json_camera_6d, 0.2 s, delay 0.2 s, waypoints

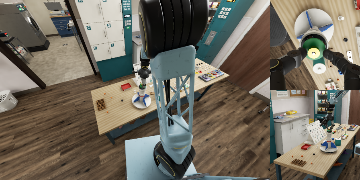R 77 -62 857, -1 67 74, -3 -74 67, 35, tips 0 -30 176, 30 125 157, 0 28 178, -30 125 157. Base. Camera 876, 0 -68 -74
{"arm": {"position": [0.077, -0.062, 0.857], "rotation": [-0.999, 0.019, -0.026, -0.032, -0.740, 0.672], "gripper": 0.035, "thumb": [0.000, -0.030, 0.176], "index": [0.030, 0.125, 0.157], "middle": [0.000, 0.028, 0.178], "ring": [-0.030, 0.125, 0.157]}, "base": [0.000, 0.000, 0.000]}

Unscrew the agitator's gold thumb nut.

{"arm": {"position": [0.076, -0.063, 0.857], "rotation": [-0.935, -0.266, 0.237, 0.356, -0.693, 0.627], "gripper": 0.035, "thumb": [0.000, -0.031, 0.176], "index": [0.030, 0.125, 0.157], "middle": [0.000, 0.028, 0.178], "ring": [-0.030, 0.124, 0.158]}, "base": [0.000, 0.000, 0.000]}
